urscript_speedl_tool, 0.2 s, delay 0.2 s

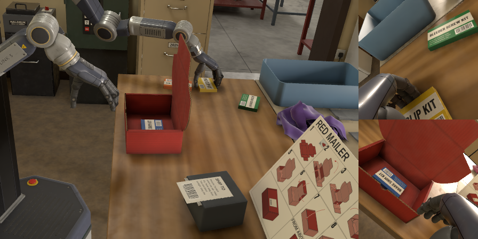R -190 523 990, 0 100 0, 98 0 20, 88, tips 15 -5 124, 21 98 126, 4 99 125, -13 99 122, -28 99 105. L 169 661 1489, 0 100 0, -99 0 -14, 67, tips 15 -5 124, 21 -87 125, 4 -87 125, -13 -87 122, -28 -88 109. Base. Camera 675, 4 49 87, 100 -9 0

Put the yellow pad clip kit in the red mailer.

speedl(in_tool([0.000, 0.000, 0.000, 0.00, 0.00, 0.00]), a=5) # right
rq_move(20) # right
set_thumb([0.000, 0.000, 0.000]) # right
set_index([0.000, 0.000, 0.000]) # right
set_middle([0.000, 0.000, 0.000]) # right
set_ring([0.000, 0.000, 0.000]) # right
set_little([0.000, 0.000, 0.000]) # right
speedl(in_tool([0.001, 0.002, -0.001, 0.00, 0.00, 0.00]), a=5) # left
rq_move(122) # left
set_thumb([0.001, -0.050, -0.007]) # left
set_index([0.000, 0.037, 0.000]) # left
set_middle([0.000, 0.030, -0.002]) # left
set_ring([0.004, 0.006, 0.000]) # left
set_little([-0.002, 0.017, 0.001]) # left
set_base([0.000, 0.000, 0.00])
